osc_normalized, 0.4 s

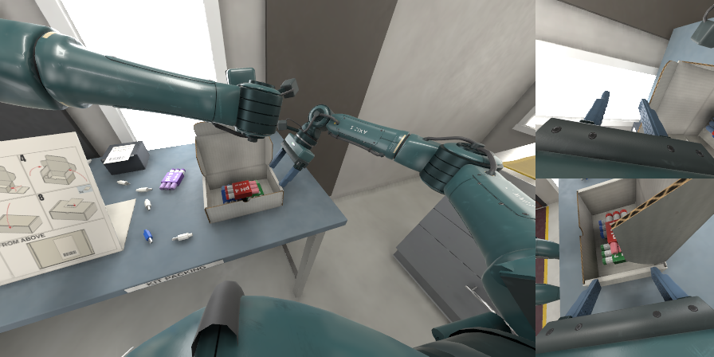R 543 -136 77, -6 59 -80, 99 10 0, 88. L 559 -30 310, 97 10 -21, -21 -3 -98, 51. Base. Camera 109 -16 448, 74 -15 -66, -19 -98 0

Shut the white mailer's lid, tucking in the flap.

[0.000, 0.000, 0.000, 0.000, 0.000, 0.000, -0.60, 0.009, -0.002, -0.008, 0.000, 0.000, 0.000, 0.07, 0.000, 0.000, 0.000]
